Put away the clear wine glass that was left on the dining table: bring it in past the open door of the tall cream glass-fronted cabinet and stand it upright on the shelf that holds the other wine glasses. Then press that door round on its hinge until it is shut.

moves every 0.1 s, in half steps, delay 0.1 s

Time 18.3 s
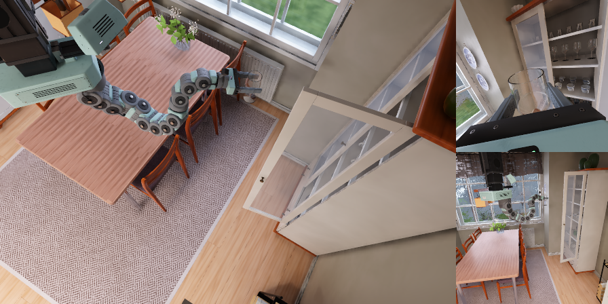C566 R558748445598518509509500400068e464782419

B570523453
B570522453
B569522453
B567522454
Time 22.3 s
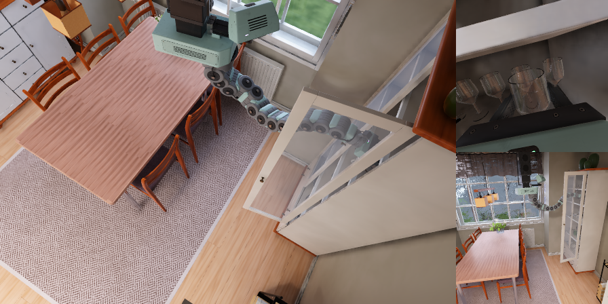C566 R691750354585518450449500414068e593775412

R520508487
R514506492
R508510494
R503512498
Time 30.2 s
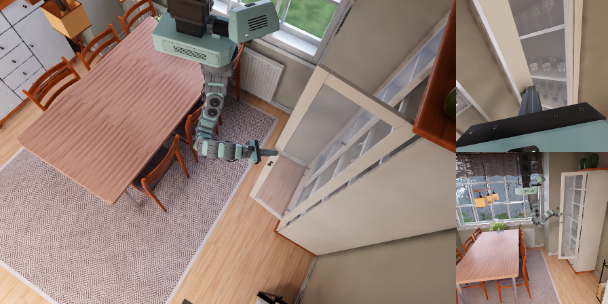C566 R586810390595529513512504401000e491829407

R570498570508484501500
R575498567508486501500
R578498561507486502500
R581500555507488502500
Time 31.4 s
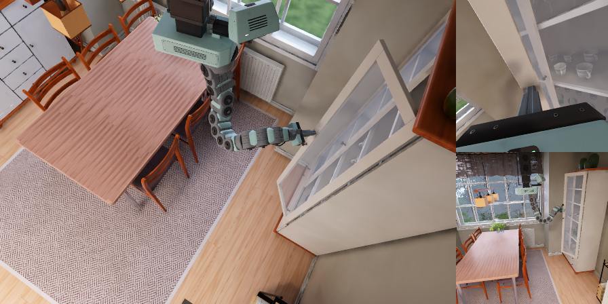C566 R640810420590535527524514404000e532823406

R592498499495516504500e563470508
R587500493494518502500
R579502489496518501500
R574502485497518502500
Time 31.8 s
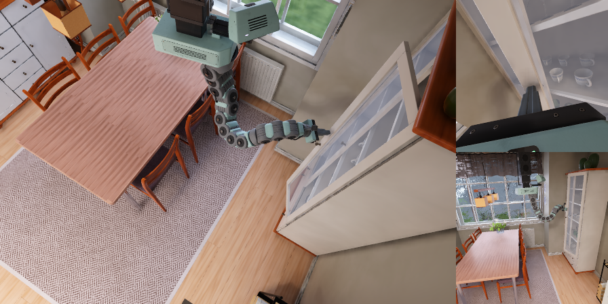C566 R659810420591538516513512401000e547817408

R568502481497518502500
R564500479496518501500
R557500480496516501500
R552498479496516501500
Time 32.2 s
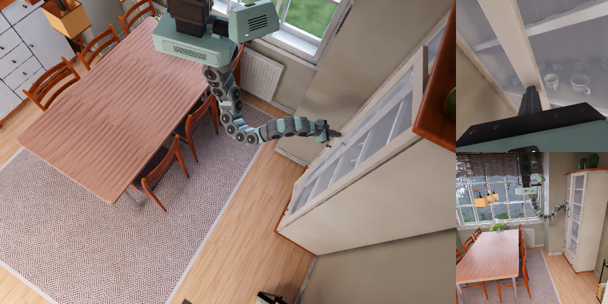C566 R673810417592539505502510401000e559814412

R545502477497514502500
R540502477498514501500
R534500479497512500500
R530502480496510501500
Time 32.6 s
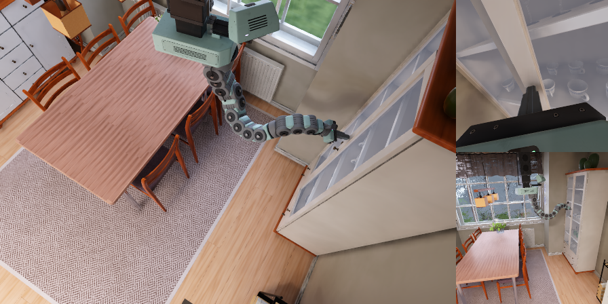C566 R683809414592540497493509401000e568811416

R523502480498510501500
R519500486498508501500
R516500491
R514500492
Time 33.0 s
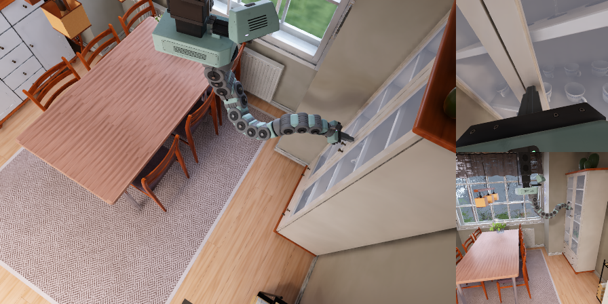C566 R687810411591541491488507401000e573810419

R510500493500502500500
hold
hold
R494504499500500500540
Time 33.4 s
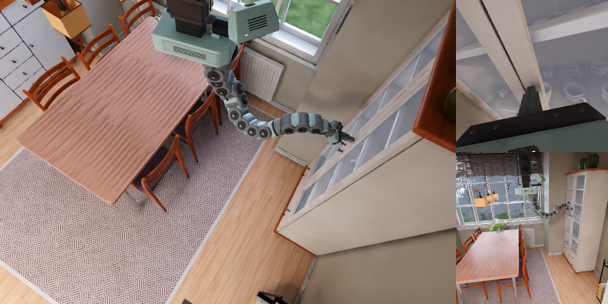C566 R688810411591541491487507401000e575809420

R478508507499500498540
R455514516500500500540e454512489
R442514523500500500540
R440514523500500500540
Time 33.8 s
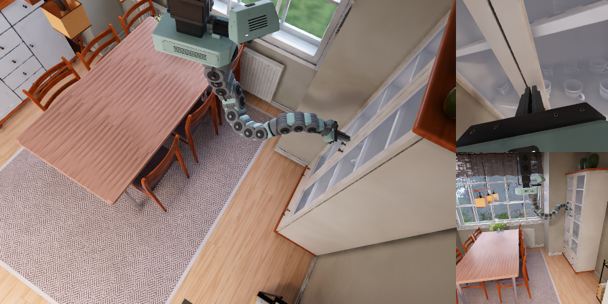C566 R682811413591541490486507401008e570811419

R438516527500500500540
R439514525500500500540
R439514525501498502540
R439514525501498502540
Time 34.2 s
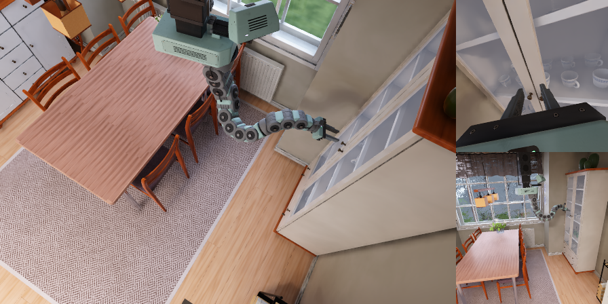C566 R669814419591541489486506401044e558815418

R442514523502498499540
R451512521500498500540
R462512513501500502540
R482502506500500500534
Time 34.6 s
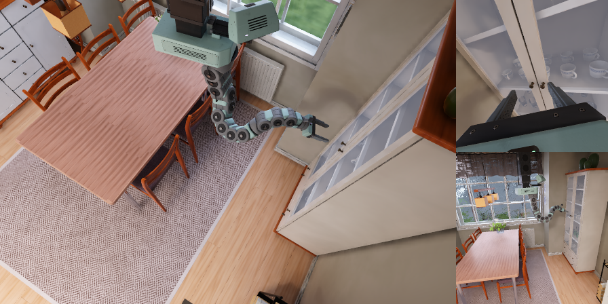C566 R657817423591541490486506401080e548819419

hold
hold
R500500500
hold
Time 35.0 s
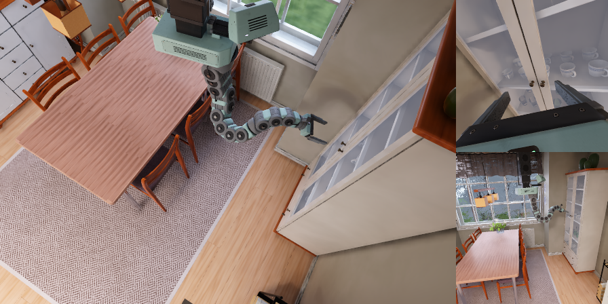C566 R656817424591541490486506401110e546820419

hold
hold
hold
hold
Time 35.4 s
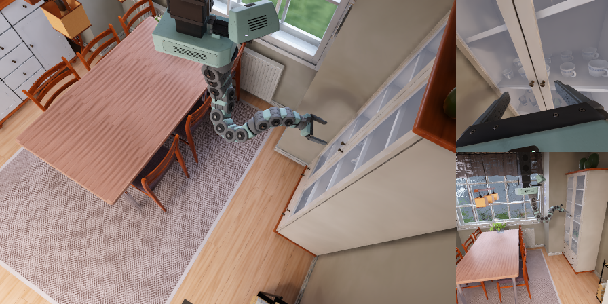C566 R656817424591541490486506401110e546820419

hold
hold
hold
hold
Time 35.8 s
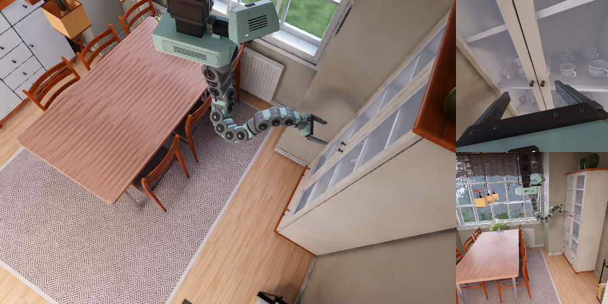C566 R656817424591541490486506401110e546820419

done
